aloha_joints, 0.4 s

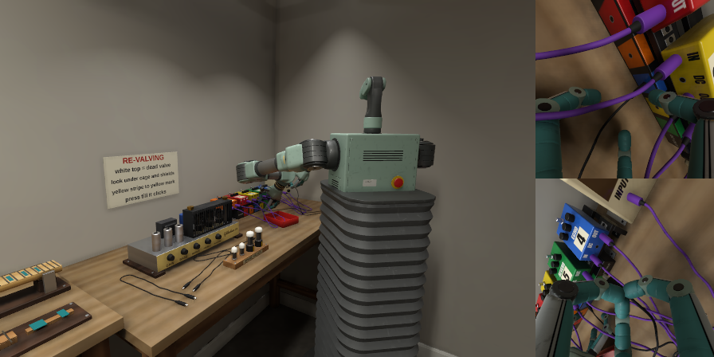R joints 90 -5 -108 53 -97 44 0, 676 168 130, 40 48 -78, -51 -59 -63, 2, tips 0 -9 127, 9 2 132, -9 2 132. L joints 67 46 -84 105 78 -117 -31, 555 345 44, 37 45 -81, 52 63 58, 65, tips 0 40 143, 35 -20 142, -35 -21 142. Torso joints 421. Base. Camera -1002 527 482, 98 -12 -17, -12 -99 1
[1.171, 0.801, -1.474, 1.826, 1.355, -2.051, -0.539, 0.46, 0.000, 0.040, 0.143, 0.035, -0.020, 0.142, -0.035, -0.021, 0.142, 1.579, -0.084, -1.880, 0.931, -1.700, 0.761, 0.003, 0.01, 0.000, -0.009, 0.127, 0.009, 0.002, 0.132, -0.009, 0.002, 0.132, 0.421, 0.000, 0.000, 0.000]

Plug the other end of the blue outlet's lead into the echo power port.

[1.205, 0.804, -1.481, 1.879, 1.429, -2.124, -0.471, 0.46, 0.000, 0.041, 0.142, 0.035, -0.020, 0.142, -0.035, -0.020, 0.143, 1.579, -0.086, -1.880, 0.929, -1.702, 0.760, 0.005, 0.00, 0.000, -0.006, 0.127, -0.006, -0.004, 0.120, 0.005, -0.003, 0.120, 0.421, 0.000, 0.000, 0.000]
